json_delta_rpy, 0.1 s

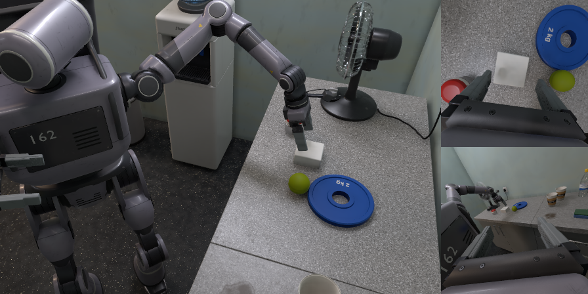R 314 -74 281, 20 97 -15, 97 -22 -12, 94. L 290 672 96, 24 22 -95, 71 -71 2, 94. Camera 989 41 888, -66 32 -68, 44 90 0

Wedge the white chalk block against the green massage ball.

{"left": {"position": {"x": -1.0, "y": 2.5, "z": -7.1}, "rotation": {"roll": 0.4, "pitch": -0.2, "yaw": 0.5}}}
